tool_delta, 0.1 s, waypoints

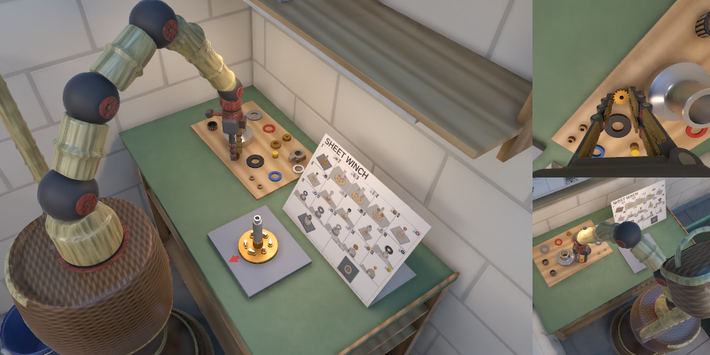R -116 1065 1152, 0 100 0, 15 0 99, 31. Base. Camera 1104, 0 72 69, 100 0 0

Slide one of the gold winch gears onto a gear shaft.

R484462460499501499491 B500500500
